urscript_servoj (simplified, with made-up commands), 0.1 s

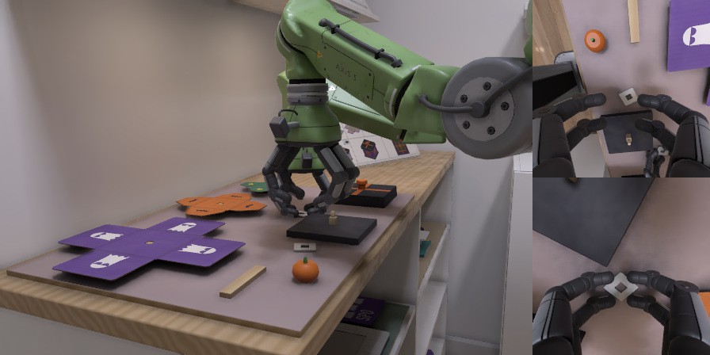R joints -8 -19 60 68 126 139 103, 463 -148 869, 1 0 -100, 86 51 0, 15, tips 18 -16 130, 18 15 130, -18 15 131, -18 -16 131. L joints -26 -42 87 72 112 157 -50, 368 55 946, 0 0 -100, 99 -16 0, 38, tips 18 27 131, 18 -27 131, -18 -27 131, -18 27 131. Torso joints 731. Base. Camera 106 732 1124, 43 -88 -18, -90 -44 -2
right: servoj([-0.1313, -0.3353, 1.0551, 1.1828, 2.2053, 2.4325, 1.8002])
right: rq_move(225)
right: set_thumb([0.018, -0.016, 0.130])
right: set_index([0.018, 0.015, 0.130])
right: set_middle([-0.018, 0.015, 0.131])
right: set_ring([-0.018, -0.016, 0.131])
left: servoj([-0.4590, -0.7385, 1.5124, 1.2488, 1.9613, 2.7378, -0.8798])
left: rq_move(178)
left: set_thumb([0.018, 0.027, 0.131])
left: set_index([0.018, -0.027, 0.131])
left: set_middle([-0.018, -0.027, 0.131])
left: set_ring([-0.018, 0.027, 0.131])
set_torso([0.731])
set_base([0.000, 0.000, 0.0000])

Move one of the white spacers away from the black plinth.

right: servoj([-0.1314, -0.3442, 1.0868, 1.1763, 2.1818, 2.4645, 1.7767])
right: rq_move(255)
right: set_thumb([0.018, -0.015, 0.129])
right: set_index([0.018, 0.011, 0.128])
right: set_middle([-0.018, 0.010, 0.129])
right: set_ring([-0.018, -0.011, 0.129])
left: rq_move(177)
left: set_thumb([0.018, 0.028, 0.131])
